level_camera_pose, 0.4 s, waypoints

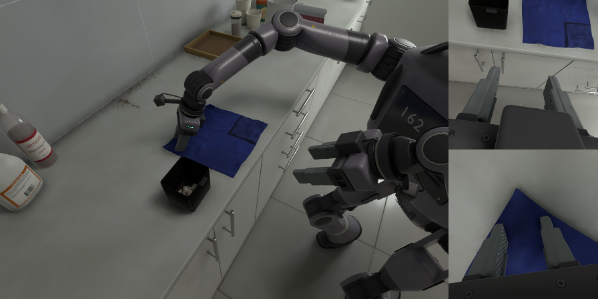R -161 579 541, -39 92 -7, -20 -1 98, 43. L 147 392 298, -59 67 45, 59 -2 81, 57. Camera 599, -3 76 65, 100 4 0
R460645385461592493480499598043 L537598324441567545559498581057

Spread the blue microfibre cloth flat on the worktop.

R456645384
